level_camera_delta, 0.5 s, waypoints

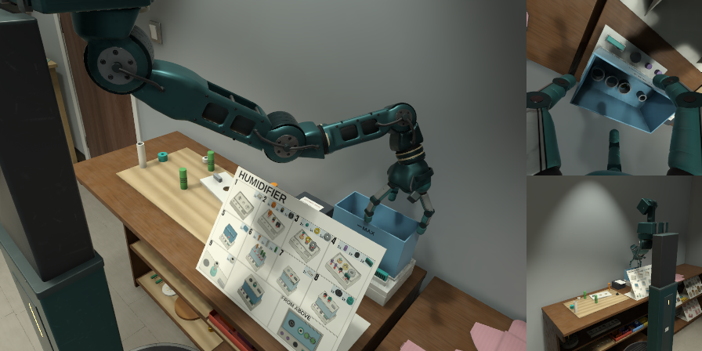R 351 550 743, -6 100 6, -73 -8 68, 126, tips 0 -71 153, 62 36 153, -62 36 153. Base. Camera 752, 3 52 85, 100 -5 0

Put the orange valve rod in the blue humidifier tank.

R423464479511451497463t500514500i481489500m520488500 B500500500
